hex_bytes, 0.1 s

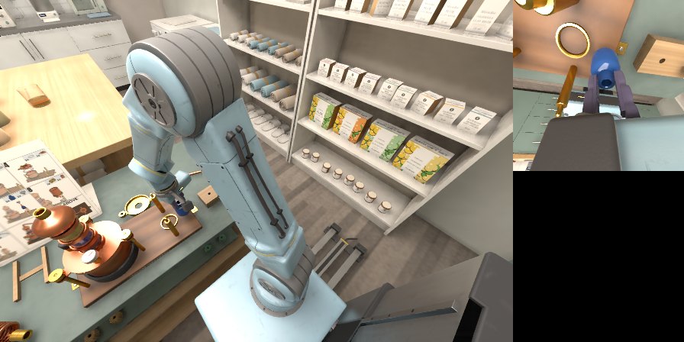R -259 544 333, 0 100 0, 42 0 91, 21. Base. Camera 643, 0 75 66, 100 0 0

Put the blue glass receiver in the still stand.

85676780F80B7F97A9FE9800800800
